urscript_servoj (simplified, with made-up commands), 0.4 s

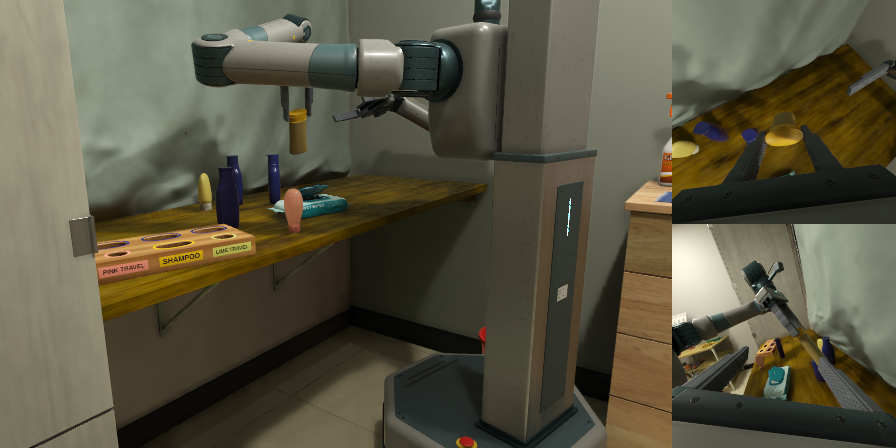R joints 53 34 -38 99 -53 66 -27, 577 -24 1039, -18 98 -12, 90 11 -43, 128. L joints 94 50 -71 122 -95 84 -119, 594 178 1024, 41 -28 -87, -24 -95 20, 63. Torso joints 601. Base. Camera -685 1087 1025, 75 -62 -22, -64 -77 -1
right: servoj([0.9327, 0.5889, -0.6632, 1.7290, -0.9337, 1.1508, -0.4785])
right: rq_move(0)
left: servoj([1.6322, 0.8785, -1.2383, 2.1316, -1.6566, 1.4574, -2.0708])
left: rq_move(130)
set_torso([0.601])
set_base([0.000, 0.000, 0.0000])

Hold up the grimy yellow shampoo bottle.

right: servoj([0.9317, 0.5886, -0.6636, 1.7278, -0.9342, 1.1512, -0.4799])
left: servoj([1.6496, 0.9473, -1.2141, 2.1770, -1.6475, 1.3994, -2.4990])
left: rq_move(152)
